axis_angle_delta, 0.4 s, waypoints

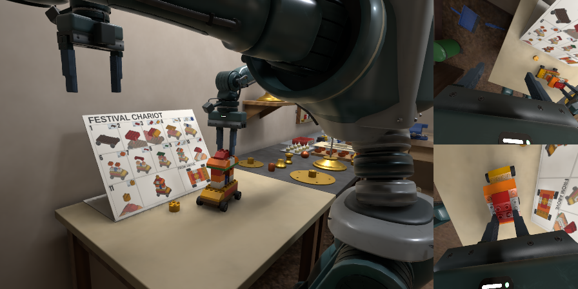R 379 -43 160, -2 2 -100, 98 19 -1, 30. L 421 332 344, 1 0 -100, 19 -98 0, 88. Base. Camera -106 585 346, 63 -75 -21, -76 -64 3

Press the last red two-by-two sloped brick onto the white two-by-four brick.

right position: 0.0 -0.3 -1.8; rotation: 0.48 0.86 -0.15 0.4; gripper: 0.0
left position: 0.2 0.0 0.1; rotation: -0.06 0.81 0.59 0.6
base: 0.0 0.0 0.0
